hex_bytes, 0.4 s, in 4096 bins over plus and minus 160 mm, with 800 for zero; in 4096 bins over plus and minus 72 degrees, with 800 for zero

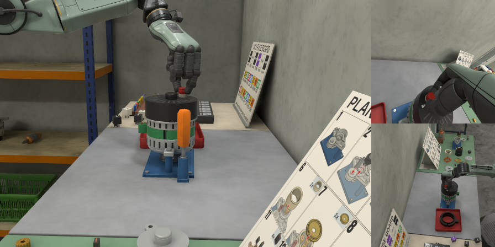R -5 127 879, 0 100 0, 65 0 -76, 7, tips 19 38 149, 21 75 149, 8 52 82, -13 48 73. Base. Camera 323, 0 25 97, 100 -2 0

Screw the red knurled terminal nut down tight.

8088098018067FFB8EFFF7EC76A8287F087881C8018027FE8008027FE800800800
